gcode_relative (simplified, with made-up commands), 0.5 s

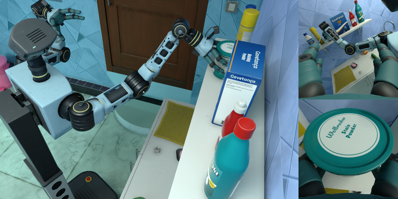R 592 -522 1480, 42 -76 -50, -87 -49 0, 93, tips 18 -54 131, 19 55 131, -19 51 132, -19 -50 132. L 277 82 1528, 7 -99 -7, -91 -4 -41, 112, tips 19 66 131, 19 -66 131, -19 -66 131, -19 66 131. Camera -195 -838 2024, 53 49 -70, 69 -73 1

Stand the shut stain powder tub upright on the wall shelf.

T1 G91 G1 X0.3 Y1.4 Z-0.6 A0.0 B0.0 C0.0 S78.6
T2 G91 G1 X-0.2 Y1.0 Z0.0
